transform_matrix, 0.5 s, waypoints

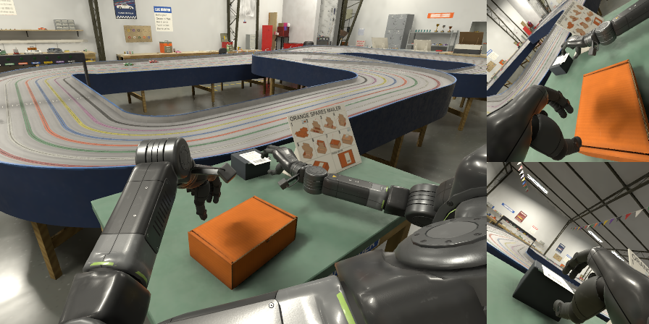R 731 -211 82, 82 -6 -57, 57 -4 82, 45, tips 15 17 124, 24 76 125, 6 76 125, -10 40 66, -22 39 59. L 506 176 165, 10 -14 -99, -60 78 -17, 40, tips 15 -19 125, 23 -75 125, 6 -75 126, -10 -40 66, -21 -39 60. Base. Camera 10 457 534, 72 -55 -42, -61 -80 1
right matrix: 0.075 0.570 0.818 0.731 0.997 -0.042 -0.063 -0.211 -0.002 0.821 -0.571 0.082; gripper: 0.045; thumb: 0.015 0.017 0.124; index: 0.024 0.076 0.125; middle: 0.006 0.076 0.125; ring: -0.010 0.040 0.066; little: -0.022 0.039 0.059
left matrix: -0.796 -0.597 0.104 0.506 -0.606 0.784 -0.137 0.176 0.000 -0.172 -0.985 0.165; gripper: 0.040; thumb: 0.015 -0.019 0.125; index: 0.023 -0.075 0.125; middle: 0.006 -0.075 0.126; ring: -0.010 -0.040 0.066; little: -0.021 -0.039 0.060
base: 0.000 0.000 0.000

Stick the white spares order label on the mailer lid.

right matrix: 0.075 0.571 0.818 0.764 0.997 -0.042 -0.063 -0.213 -0.002 0.820 -0.572 0.081; gripper: 0.030; thumb: 0.015 0.024 0.124; index: 0.024 0.069 0.125; middle: 0.006 0.067 0.125; little: -0.021 0.039 0.059
left matrix: -0.796 -0.597 0.103 0.507 -0.606 0.784 -0.136 0.176 0.001 -0.171 -0.985 0.165; gripper: 0.041; ring: -0.010 -0.041 0.066
